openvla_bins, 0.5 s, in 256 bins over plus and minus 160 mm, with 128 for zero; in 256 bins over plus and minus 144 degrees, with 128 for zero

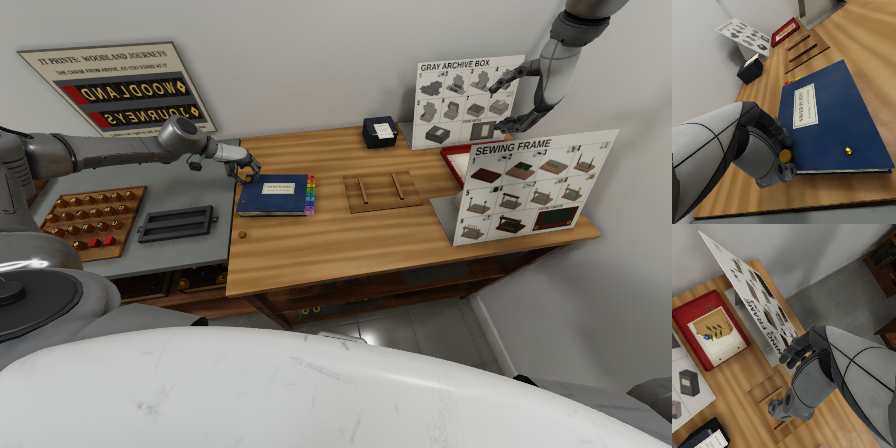R 369 -264 495, -27 -9 96, 46 86 21, 60, tips 12 13 134, 25 88 135, 7 89 136, -11 89 131. L -310 -157 786, 0 53 85, -90 37 -23, 26, tips 15 -30 134, 26 -73 136, 6 -72 135, -11 -43 71. Base. Head 9 57. Camera 1512, 0 -54 -84

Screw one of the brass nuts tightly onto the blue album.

128 128 128 128 128 128 146 128 128 128 128 128 128 128 128 128 128 128 128 128 128 128 128 128 128 28 129 121 126 128 134 127 128 134 127 128 128 128 128 128 128 128 128
